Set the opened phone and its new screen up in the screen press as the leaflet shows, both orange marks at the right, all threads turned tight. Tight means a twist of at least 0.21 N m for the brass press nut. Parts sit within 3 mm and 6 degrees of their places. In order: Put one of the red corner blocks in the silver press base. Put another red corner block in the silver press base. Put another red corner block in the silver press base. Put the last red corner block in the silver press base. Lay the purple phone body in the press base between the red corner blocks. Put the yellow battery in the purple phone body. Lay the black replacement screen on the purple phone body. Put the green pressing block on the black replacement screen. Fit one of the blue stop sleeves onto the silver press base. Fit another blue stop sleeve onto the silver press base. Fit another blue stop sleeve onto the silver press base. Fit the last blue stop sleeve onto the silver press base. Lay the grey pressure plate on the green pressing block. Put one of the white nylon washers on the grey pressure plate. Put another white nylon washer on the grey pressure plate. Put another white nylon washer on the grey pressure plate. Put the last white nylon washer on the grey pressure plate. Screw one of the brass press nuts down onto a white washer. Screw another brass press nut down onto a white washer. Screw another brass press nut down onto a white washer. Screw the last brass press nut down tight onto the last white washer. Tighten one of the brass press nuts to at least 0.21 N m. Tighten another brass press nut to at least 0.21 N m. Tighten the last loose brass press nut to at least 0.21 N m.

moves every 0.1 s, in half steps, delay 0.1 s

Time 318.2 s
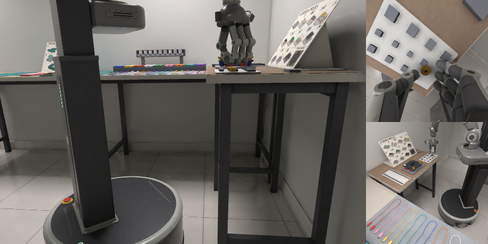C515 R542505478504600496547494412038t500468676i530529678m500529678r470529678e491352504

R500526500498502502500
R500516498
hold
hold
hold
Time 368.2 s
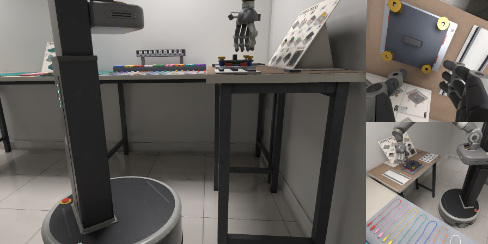C515 R577491576500600500476500597083t500440676i530546678m500546678r470543678e505373529

R500498500500444500500t500511500i500488500m500488500r500495500
R498498500500444500500t500512500i500494500m500494500r500495500
R498498498500444500500t500512500i500495500m500494500r500496500
R500496498500444500500t500512500i500497500
R500496500500442500500t500512500
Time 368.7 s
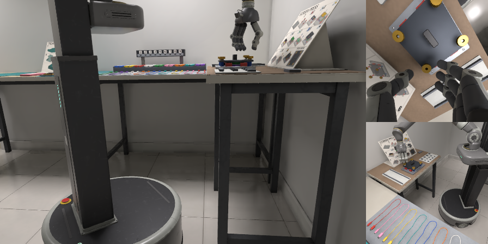C515 R577490576500600500428500570053t500456676i530532678m500532678r470532678e507373525

R500498500500444500500t500502499i500497499m500497499r500498499
R498500500500448500500t500503500i500499500m500499500r500499500
R500500500500450500500t500502500i500499500m500499500r500499500
R500504500500456500500t500506499i500498500m500498500r500498500
R500508500500464500500t500501500i500501500m500501500r500501500
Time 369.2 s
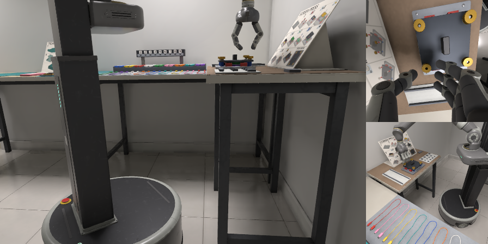C515 R576490576500600500403500524041t500465676i530529678m500529678r470529678e508374522

R500514500500480500500t500502500i500501500m500501500r500501500
R500516500500494500500
hold
hold
hold
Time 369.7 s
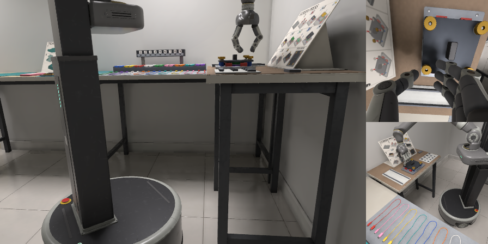C515 R577493576500600499400500506038t500468676i530529678m500529678r470529678e510376521

hold
hold
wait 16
R500516500
R500530500
R500536500
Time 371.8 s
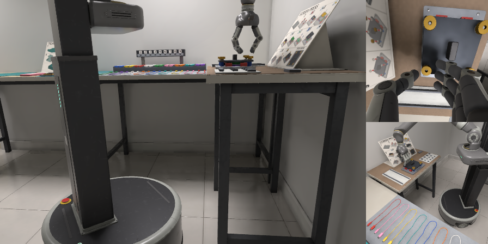C515 R576495576500600499400500507038t500468676i530529678m500529678r470529678e510376521

R500532500502500500500
R500518500
R500504498
hold
hold
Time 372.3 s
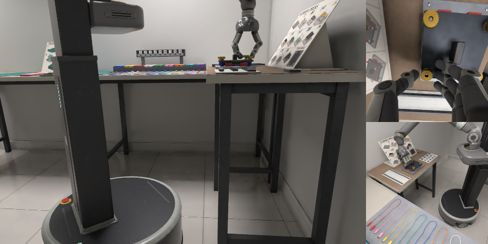C515 R577500576500600500400500507038t500468676i530528678m500529678r470529678e512380522

Rt500503500i500498500m500496500r500497500
Rt500511500i500496500m500495500r500490500
R500502500500502500500t500510500i500496500m500495500r500490500
R500500500500506500500t500501500i500496500m500495500r500495500
R498500502500518500500t500497500i500496500m500495500r500497500
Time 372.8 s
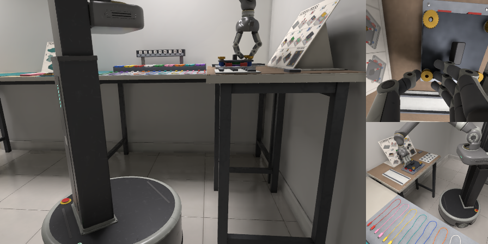C515 R577501576500600500400500508027t500474676i530525678m500525678r470521678e512380522

R498500502500538500500i500496500m500500499
R500500500500566500500t500502499i500501500m500499499r500499500
R502500502500590500500t500511497i500498499m500496499r500497499
R500498502500600500500t500519494i500494498m500491498r500493498
R500498502500602500500t500524491i500490497m500487496r500489496
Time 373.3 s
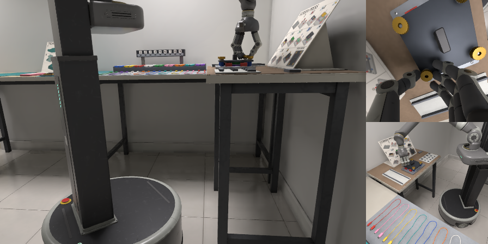C515 R577501576500600500422500562026t500474676i530521677m500523678r470518678e510379525

R498500502500604500500t500520492r500492497
R498500504500606500500t500518493m500485495
R498498506500606500500t500514495i500499500r500499500
R498498506500608500500t500512496i500501501m500486496r500501501
R500500506500608500500t500511496i500502501m500487496r500502501
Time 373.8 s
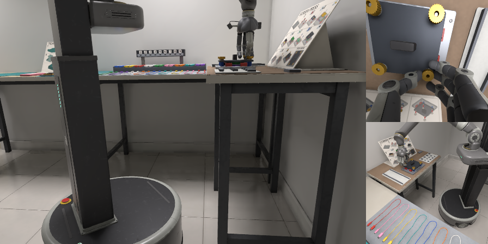C515 R577501576500600500512500599023t500478675i530513675m500524678r470510675e507377533

R500500504500608500500t500510497i500503501r500502501
R502500504500606500500t500509497m500488497r500503501e488500527
R502500504500606500500i500502501
R502500502500608500500t500509497m500489497
R502500502500608500500t500509497i500501500m500490497
